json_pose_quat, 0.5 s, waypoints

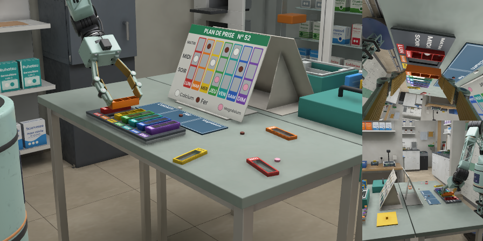R 675 403 82, -1 -75 -66, 100 -1 -1, 105. Base. Camera -242 -1112 546, 58 76 -30, 79 -61 -1
{"arm": {"position": [0.675, 0.403, 0.082], "rotation": [0.287, 0.647, 0.642, -0.295], "gripper": 0.105}, "base": [0.000, 0.000, 0.000]}

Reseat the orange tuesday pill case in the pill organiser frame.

{"arm": {"position": [0.671, 0.406, 0.060], "rotation": [0.307, 0.637, 0.635, -0.311], "gripper": 0.096}}
